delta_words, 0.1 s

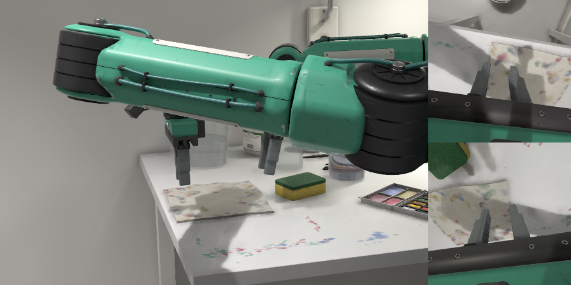R 93 421 1357, -20 98 -4, 21 0 -98, 30. L -73 427 1321, 0 100 -1, -21 1 98, 29. Camera 516, -1 26 96, 100 3 0

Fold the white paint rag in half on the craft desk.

R left 1 down 26 L left 1 down 25 tipaway 0
